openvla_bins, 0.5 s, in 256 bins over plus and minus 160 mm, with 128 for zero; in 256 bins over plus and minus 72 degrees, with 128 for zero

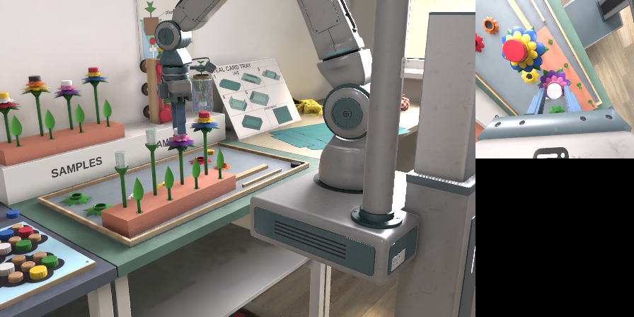R -146 -79 1219, 3 95 30, 36 27 -89, 37. Base. Camera 1267, -1 -95 -30

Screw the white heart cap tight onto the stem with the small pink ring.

128 128 128 125 29 97 85 128 128 128
